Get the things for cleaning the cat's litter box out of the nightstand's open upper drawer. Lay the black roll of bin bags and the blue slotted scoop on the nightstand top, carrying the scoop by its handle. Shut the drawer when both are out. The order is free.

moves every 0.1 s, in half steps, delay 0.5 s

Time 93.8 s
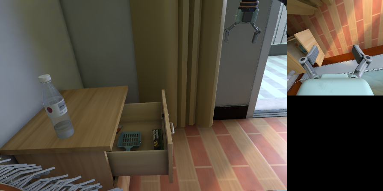C527 R602546445496600508594506465096e634514375

hold
B503499502
B510496508
B519493517
B529490525
B538487532
B547484539
B554482545
B559480549
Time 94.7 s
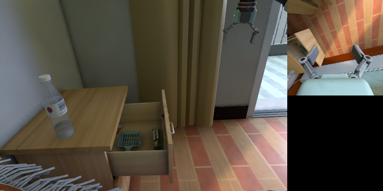C527 R593546446496600508595506469096e630514376

B561480551
B565479554
B565479555
B564479554
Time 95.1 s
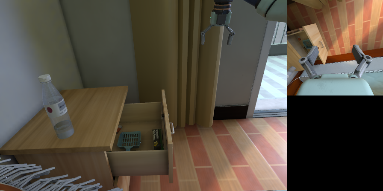C527 R566546446495600508597506478096e608514381

B563479553
B559481549
B553483545
B546484540
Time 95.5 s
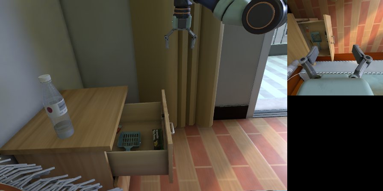C527 R525546442494600507600506494096e577514384

B537487532
B529490525
B519493516
B510496508
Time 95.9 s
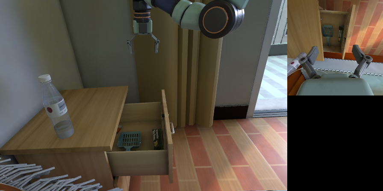C527 R484546430493600506599506510096e547514382

hold
hold
hold
hold
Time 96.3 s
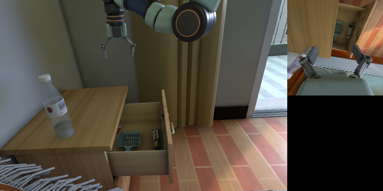C527 R468546424493600505598506517096e532514380

hold
hold
hold
R500504500
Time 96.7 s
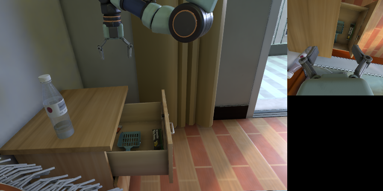C527 R468546424493600505598506517096e531514380

R500516500e500516500
R500530500e500532500
R500542500e500542500
R500552500e502544498
R500550500e502544498
R500546500e502544500
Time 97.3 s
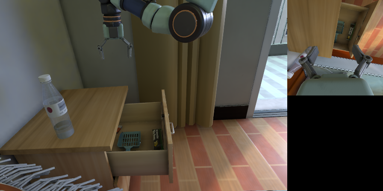C527 R468546424493600505598506517096e531515380

R500542500e500542500
R500540500e500542500
R500542500e500542500
R500542500e500542500
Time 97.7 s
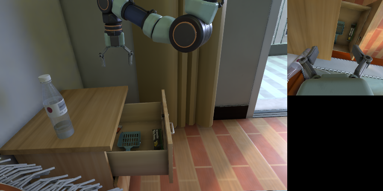C527 R468558424493600505598506517096e531524379

R500538500e500540500
R500538500e500540500
R500532500e498540502
R500518500e498530502
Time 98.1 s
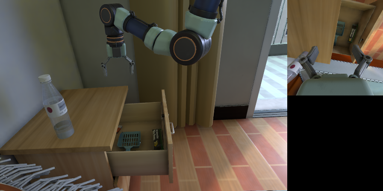C527 R468566424493600505598506517096e532533379

hold
hold
hold
hold
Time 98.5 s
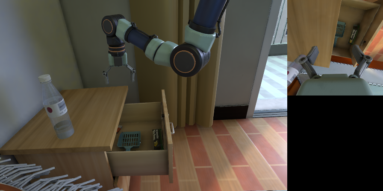C527 R468574424493600505598506517096e531542379

hold
R517518492504502498467
R536536482510502497500
R556556470517504496500
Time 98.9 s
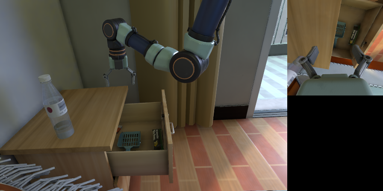C527 R468575424493600505598506517096e531544380

R562568466523504494500
R562578465527506493500
R556584464531506493500
R548592465535508492500
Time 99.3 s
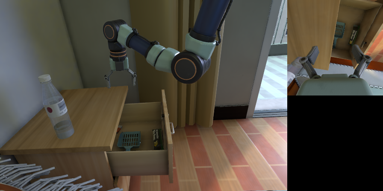C527 R471579422494599509599505516087e535545376

R540594468535508492500
R527598471535508494500
R519598474533506494500
R520592484531506493500
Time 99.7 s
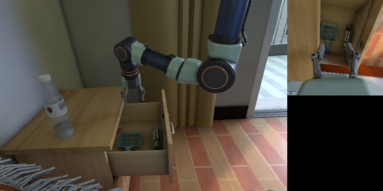C527 R485598414500595531599496512063e552547365

R525582497527506495500
R531566511521504496500
R530546519512504497500
R518524516
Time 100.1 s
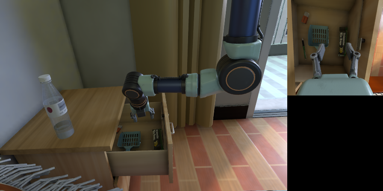C527 R491619408508584554599488504063e559547363

R505508507500500500500
hold
hold
R504516504
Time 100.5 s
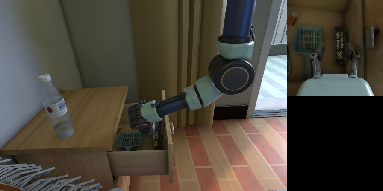C527 R497631410513576564599485499063e554547364

R505534511
R505540513
R503534510
R503526506
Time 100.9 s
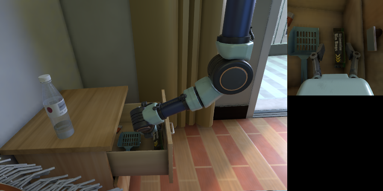C527 R497632411512576564599485499063e554547364

R502520504
hold
hold
hold
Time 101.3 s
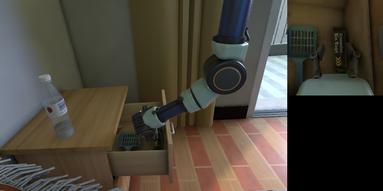C527 R498639413513575564599484499063e550547365

R492502499
R484502500
R478502500
R480502500
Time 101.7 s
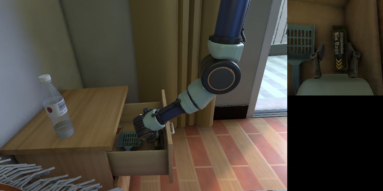C527 R499642414513576564599484499063e548547366

R484502500
R488502501
hold
hold
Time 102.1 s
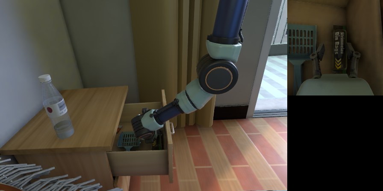C527 R496642414513575564599484499063e545547366

hold
hold
hold
R508500501500506502500
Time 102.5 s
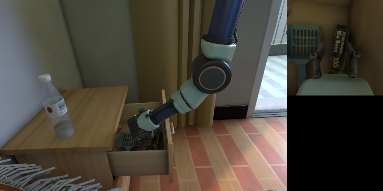C527 R493642414513576564599484499063e542547367

R516502500500510504500
R516504500502512504500
R512506499502514504500
R506508501500514504500
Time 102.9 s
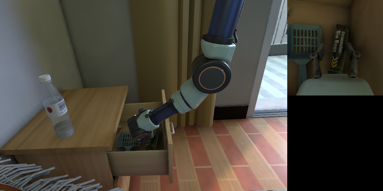C527 R493642414513576564599485499063e542547367

R506510503500514504500
R508516503502514504500
R506522503502512504500
R504524504500508504500
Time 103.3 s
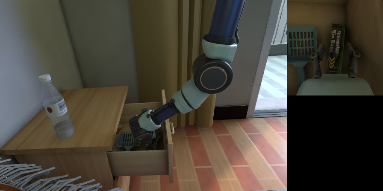C527 R496643414516576563599488490063e542547367

R503522506
R504514504
hold
hold
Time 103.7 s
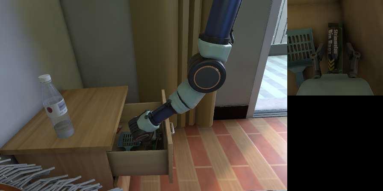C527 R498647415520576562598491480063e537546368

R502500500500502500460
R502500500500502500460
R500500500500500500460
R500500500500500500460
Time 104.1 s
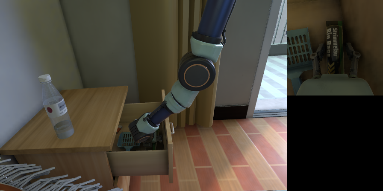C527 R498649415520576561597492479063e533545369

R500500500500500500490
R500500500500500500490
R500500500500500500490
hold
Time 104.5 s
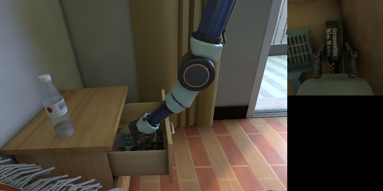C527 R498649415520576561597492478046e533545369

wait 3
R496478502
R491452505
R489432511
R482416516
R478408522
R479406526
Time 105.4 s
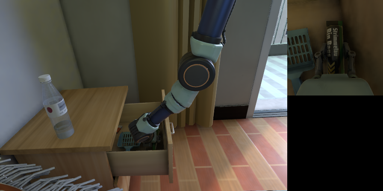C527 R498648416520576561597492478046e535546369

R481406530
R478408532502498498500
R476412532
R477418530502496498500
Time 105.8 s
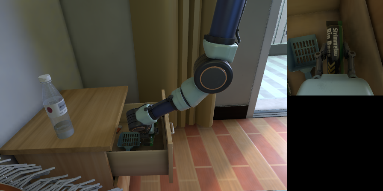C527 R495633418520577561597492478046e547547366

R486450519
hold
hold
hold
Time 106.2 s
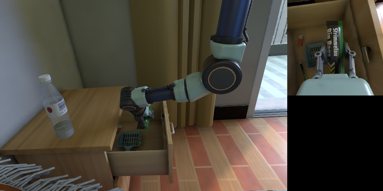C527 R490612425520577561597491479046e549547366

R482466514500498500500
R465432530500494500500
R441420542500492502500
R427432544500490500500
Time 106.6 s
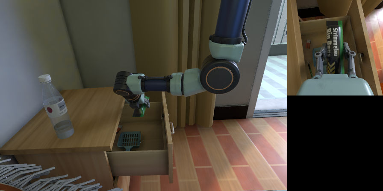C527 R489605427519576562598491481046e549547366

R413452545500490500500
R403470544502490500500
R399488539502490500500
R404504534500490502500
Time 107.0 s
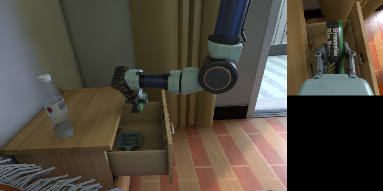C527 R482594432517577562598491484046e543547368

R421520526500492502500
R444528518500494502500
R469532509
R490528501
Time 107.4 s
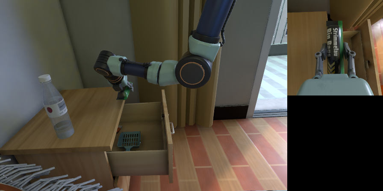C527 R465587440513576564599491490046e526543376

R500518498
R500506498
hold
hold
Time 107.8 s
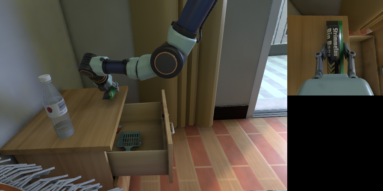C527 R449592446510576564599491495046e514537380

R500502500500500500522
hold
R500500500
hold
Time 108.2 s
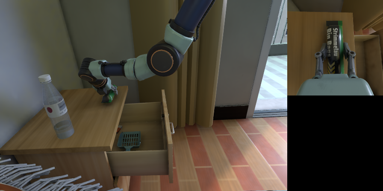C527 R449595446509576564600491495046e513537380

hold
hold
R499474492
R498448482500500500479
